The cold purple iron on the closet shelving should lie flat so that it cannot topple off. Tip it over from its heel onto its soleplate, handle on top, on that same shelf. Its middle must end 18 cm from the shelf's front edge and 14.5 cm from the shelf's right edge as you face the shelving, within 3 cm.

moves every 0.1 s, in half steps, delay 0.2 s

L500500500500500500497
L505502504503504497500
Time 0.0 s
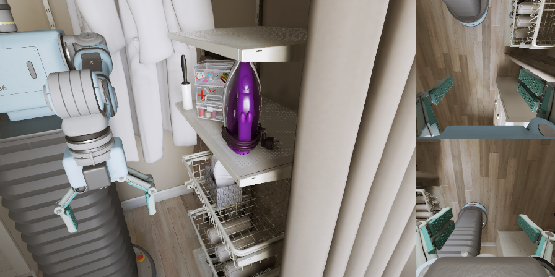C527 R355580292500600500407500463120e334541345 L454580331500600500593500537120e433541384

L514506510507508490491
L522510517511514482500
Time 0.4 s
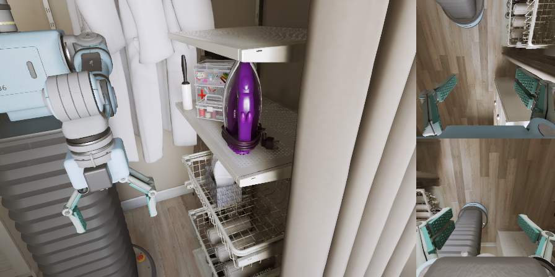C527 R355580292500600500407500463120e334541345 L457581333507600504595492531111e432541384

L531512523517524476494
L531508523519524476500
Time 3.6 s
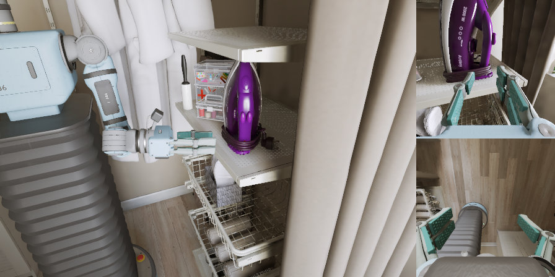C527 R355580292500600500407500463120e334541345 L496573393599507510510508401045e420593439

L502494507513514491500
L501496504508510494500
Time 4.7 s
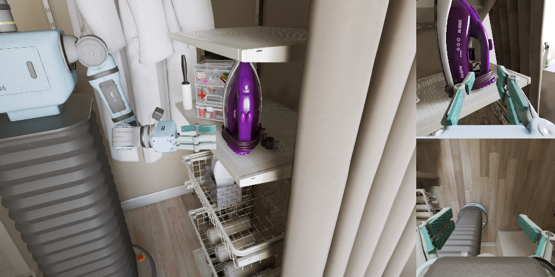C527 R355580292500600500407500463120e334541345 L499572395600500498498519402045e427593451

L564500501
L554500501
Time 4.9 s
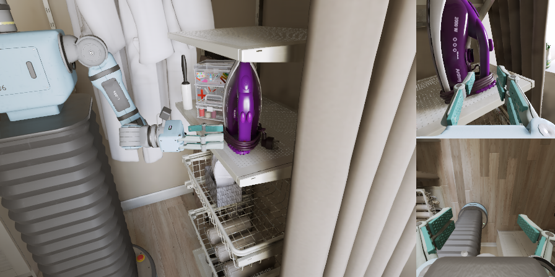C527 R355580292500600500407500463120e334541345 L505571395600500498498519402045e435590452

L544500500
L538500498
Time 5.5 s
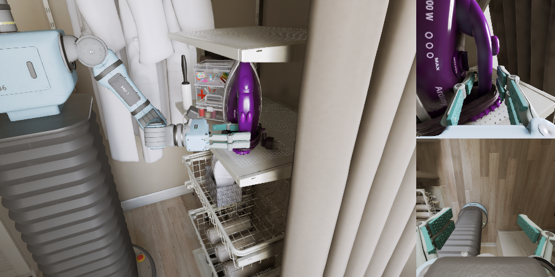C527 R355580292500600500407500463120e334541345 L520571395600500498498519402045e446584453

L502498501500500500460
L500496500500500500460
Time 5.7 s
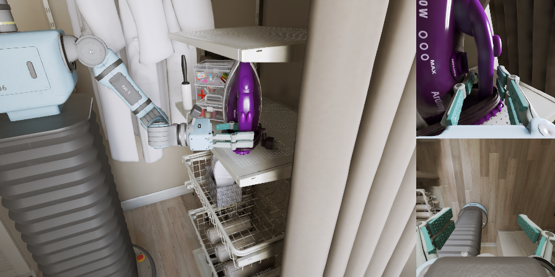C527 R356580292500600500407500463120e334541345 L521571396600500498498519402045e447584453

L498496501500500500467
hold
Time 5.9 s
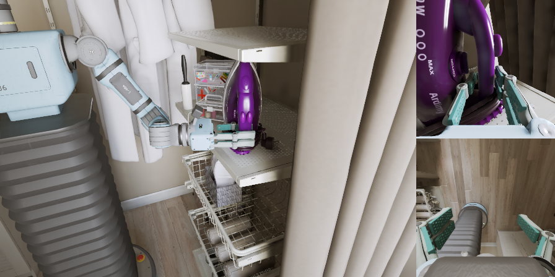C527 R356580292500600500407500463120e334541345 L522571396600500498498519402032e447584453

L498498499
hold
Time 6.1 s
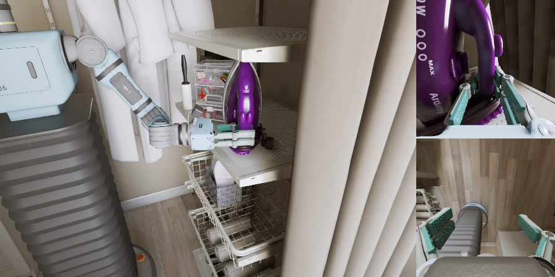C527 R356580292500600500407500463120e334541345 L522571396600500498498519402030e447584453

hold
hold
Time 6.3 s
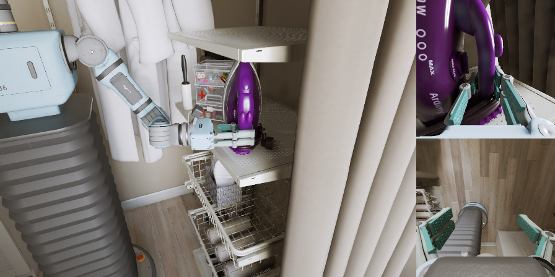C527 R356579292500600500407500463120e335541345 L522571396600500498498519402030e447584453

hold
hold
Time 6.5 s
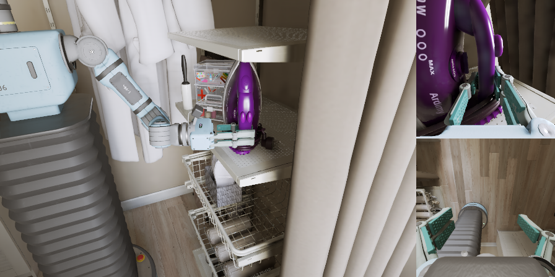C527 R356579292500600500407500463120e334541345 L522571396600500498498519402030e447584453

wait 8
L500488500494500498500
L502476501486500498500
L504464501475498499500
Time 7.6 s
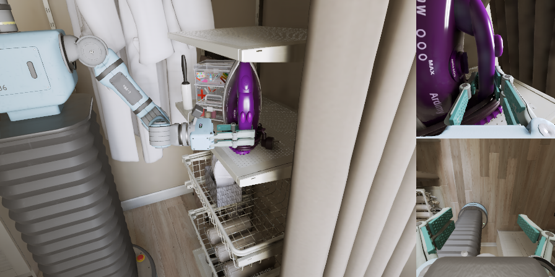C527 R356580292500600500407500463120e334541345 L522571396600500498498517402030e447584453

L506458502471496498500
L507456504469494498500
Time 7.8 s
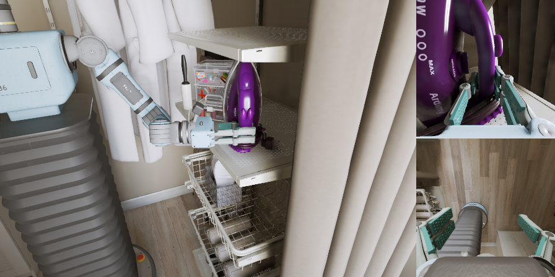C527 R356580292500600500407500463120e334541345 L523568396600501499499507400030e449582453

L509454505468494497500
L513454506466492497500
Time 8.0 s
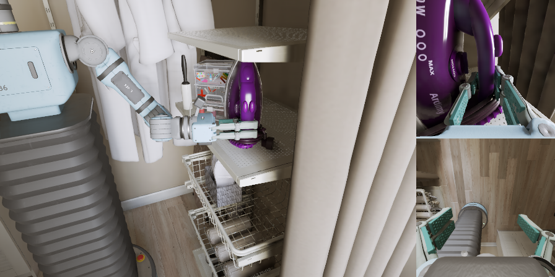C527 R356580292500600500407500463120e334541345 L524565396600500501501495400030e451581451

L515456506466492497500
L519460507468490497500
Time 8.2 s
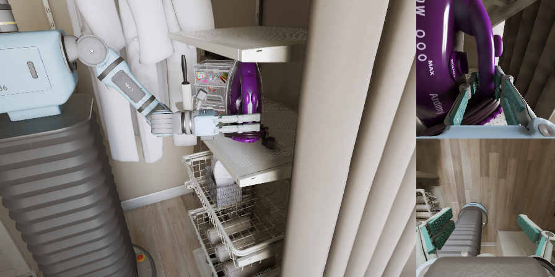C527 R356580292500600500407500463120e334541345 L526561396600500503503481402030e453579450

L519460507468490495500
L521462508468488495500
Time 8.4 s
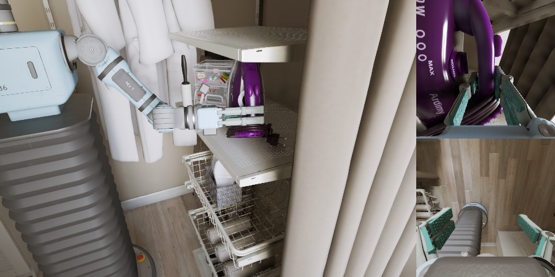C527 R356580292500600500407500463120e334541345 L528557397600501507507467406030e455578448

L521464508468488495500
L521466508469488493500
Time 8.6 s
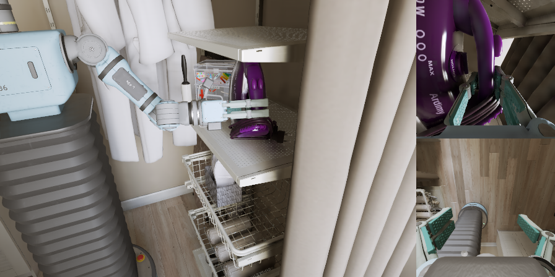C527 R356580292500600500407500463120e334541345 L531554398599500511510455411030e457576445

L519472507469488493500
L521476508469488493500
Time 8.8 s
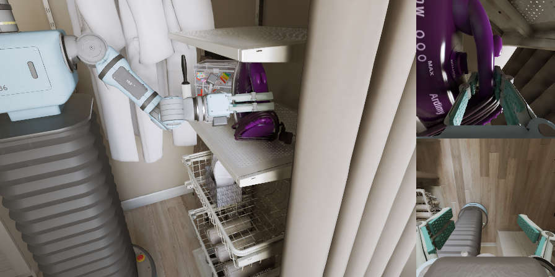C527 R356580292500600500407500463120e334541345 L534551399599500516513443419031e458574442

L521478508467488493500
L519482507469490491500
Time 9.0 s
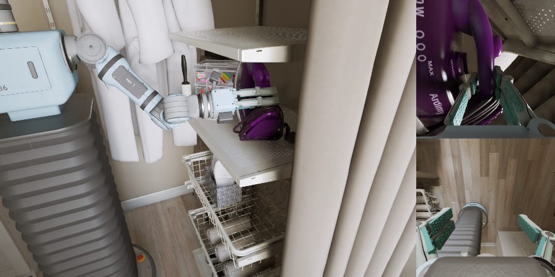C527 R356580292500600500407500463120e334541345 L536549399598500520515432428031e459572439

L519488507469490491500
L519494507467490491500
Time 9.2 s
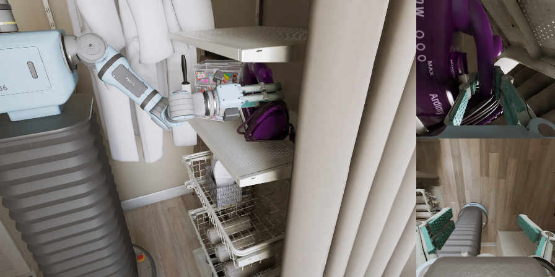C527 R356580292500600500407500463120e334541345 L539548400597500524515423438031e460571437

L517496505468490489500
L515502504468490489500
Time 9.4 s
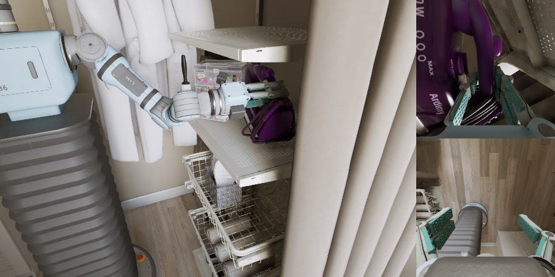C527 R356580292500600500407500463120e334541345 L542548401596500528515415450031e461570435

L513508504468492489500
L512512503468494489500
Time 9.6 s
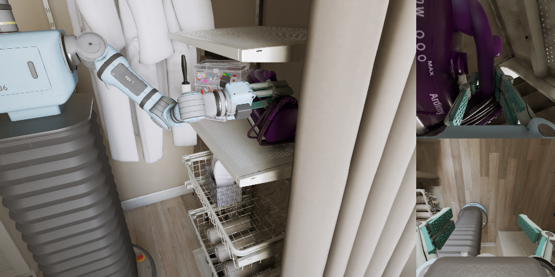C527 R356580292500600500407500463120e334541345 L544548402595500532512408462031e461569432

L509516505468494489500
L507522504466494488500
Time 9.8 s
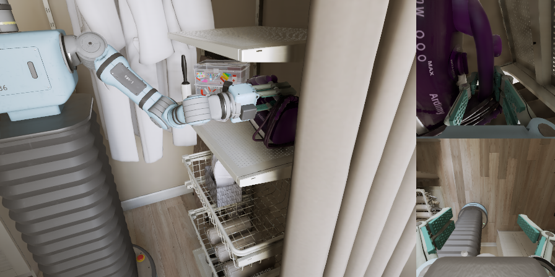C527 R356580292500600500407500463120e334541345 L546550402594499534509404474031e461568431

L505528504468496489500
L502528501476498491500
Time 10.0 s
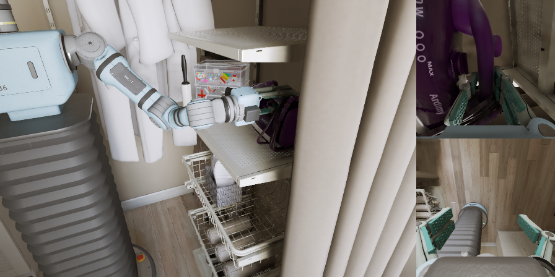C527 R356580292500600500407500463120e334541345 L547553403593500536505401487030e460568430

L498526499483500495500
L496520499490500497500
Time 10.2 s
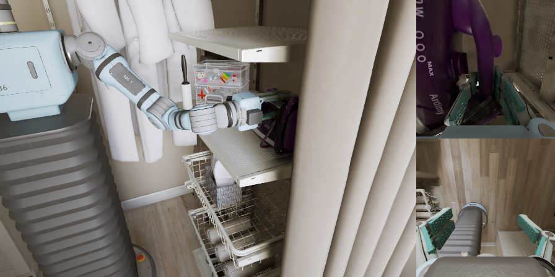C527 R356580292500600500407500463120e334541345 L548556403593499537500400497030e460569429

L498512499496500501500
L498504501498500499500
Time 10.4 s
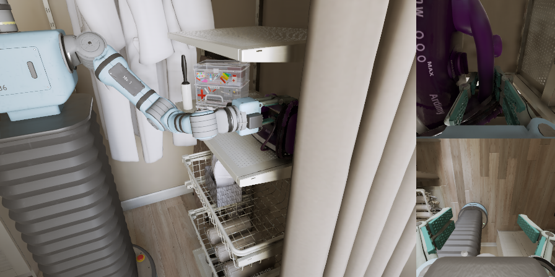C527 R356580292500600500407500463120e334541345 L548559403593500537499400502030e459569429

L498500501
hold
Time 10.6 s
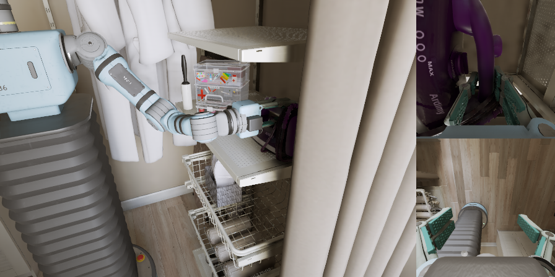C527 R356580292500600500407500463120e334541345 L548559402593500537499400503030e459569429

L498500501
hold
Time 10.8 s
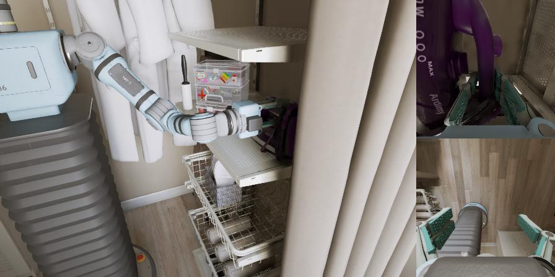C527 R355580292500600500407500463120e334541345 L548559402593499537498400503030e459569429

hold
L498500501
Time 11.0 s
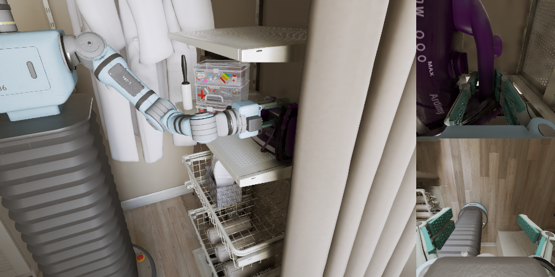C527 R356580292500600500407500463120e334541345 L548559402593499537498400503030e459569429

hold
hold
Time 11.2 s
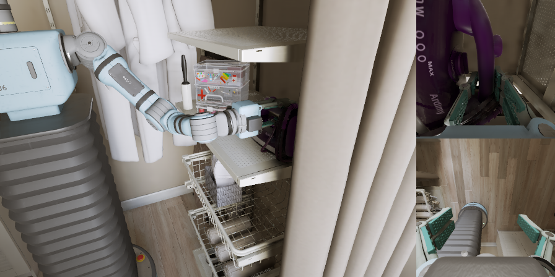C527 R356580292500600500407500463120e334541345 L548559402593499537498400503030e459569429

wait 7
L499498502499500502510
L500498500499500502505
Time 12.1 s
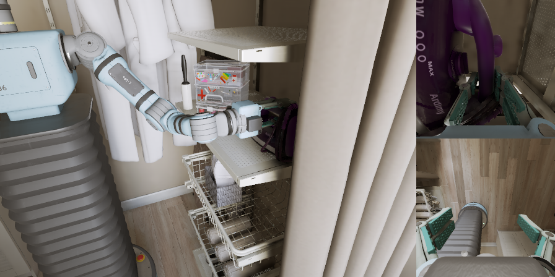C527 R356580292500600500407500463120e334541345 L548559402593499537498400503030e459569429

L496500499498498499500
L495498496498496499504
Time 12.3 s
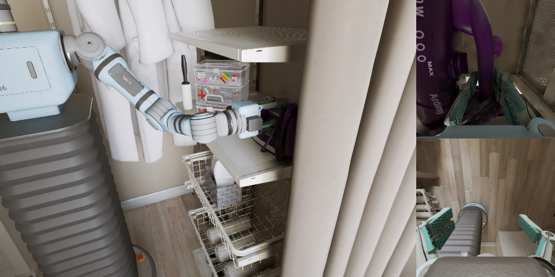C527 R356580292500600500407500463120e334541345 L548559403593500537499400503039e459569429

L489500495
L482500491
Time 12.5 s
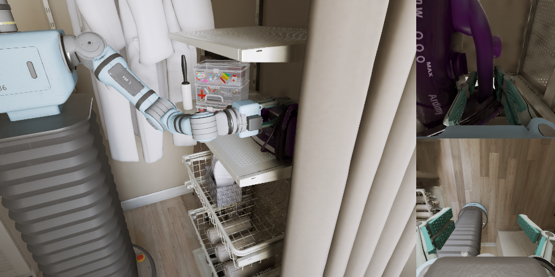C527 R356579292500600500407500463120e335541345 L548559403593500538498400504036e459569428

L466500486
L452498480
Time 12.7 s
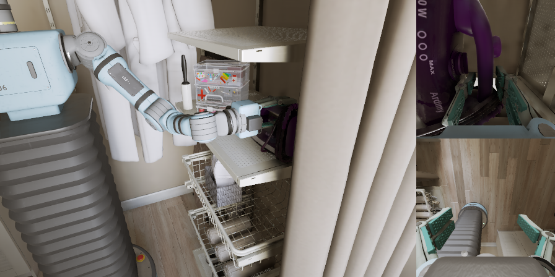C527 R356580292500600500407500463120e334541345 L546559402592500539499400504042e458570427

L435498473
L420498467501500498527
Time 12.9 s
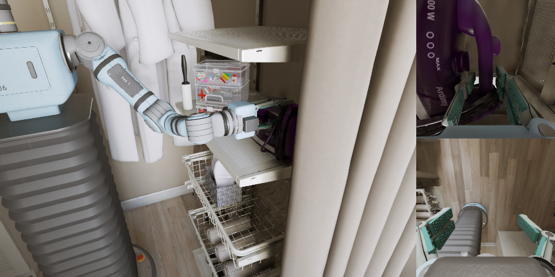C527 R356580292500600500407500463120e334541345 L543559400592501538499400504042e456572427

L415498463
L411500462502498499540
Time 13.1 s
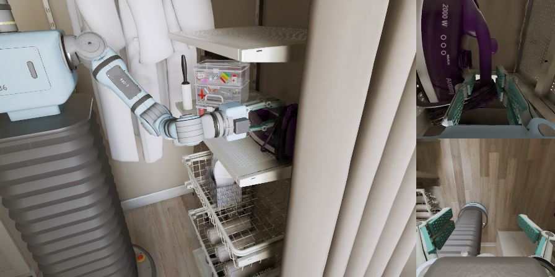C527 R356579292500600500407500463120e334541345 L536559397592501538499400504042e452575425

L410500464500498500540
L412500465500498500540
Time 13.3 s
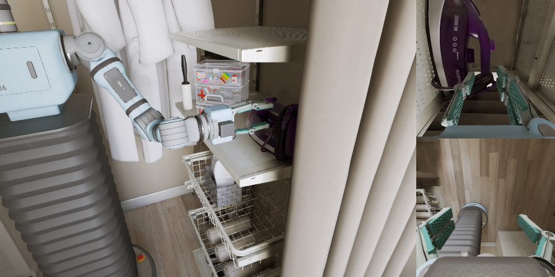C527 R355580292500600500407500463120e334541345 L527559393593500538499400504059e446578422

L423498470501498498529
L441498475501498498513
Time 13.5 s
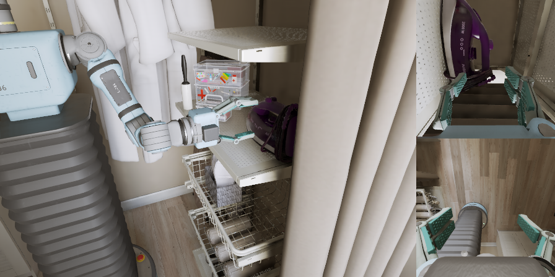C527 R355580292500600500407500463120e335541345 L517559389592501538499400504098e439580418

L465500486
L483500493
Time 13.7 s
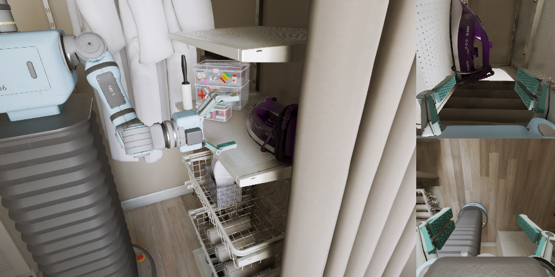C527 R355580292500600500407500463120e335541345 L510559386592500538499400503119e433581415

L494500498
hold
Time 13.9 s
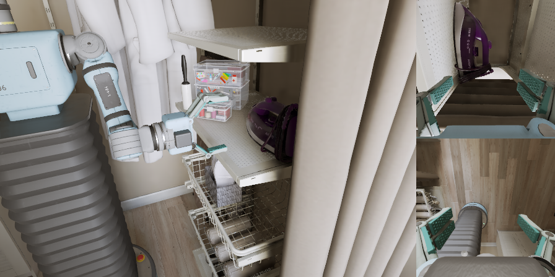C527 R355580292500600500407500463120e335541345 L506559385592500539499400504120e431581414

hold
hold
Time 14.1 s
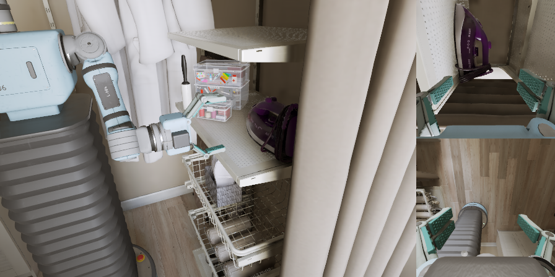C527 R355580292500600500407500463120e334541345 L506559385592500539499400504120e431581414

hold
hold
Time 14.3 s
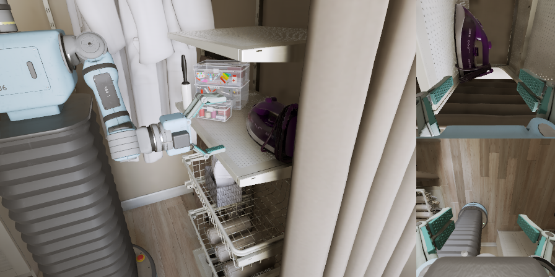C527 R356580292500600500407500463120e334541345 L506559385592500539499400504120e431581414

hold
hold
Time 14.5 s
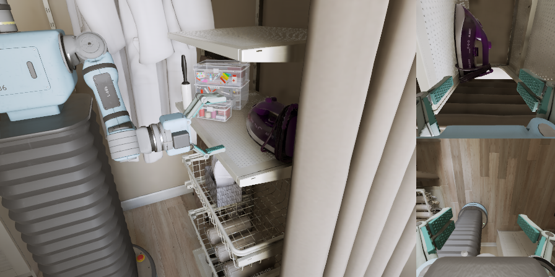C527 R355580292500600500407500463120e334541345 L506559385592500539499400504120e431581414

hold
hold
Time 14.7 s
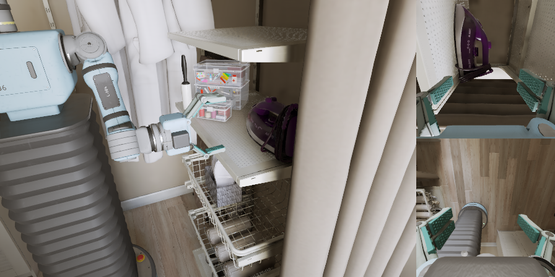C527 R355580292500600500407500463120e334541345 L506559385592500539499400504120e431581414

hold
hold
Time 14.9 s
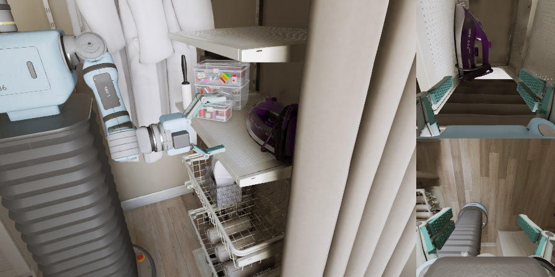C527 R356580292500600500407500463120e334541345 L506559385592500539499400504120e431581414

done
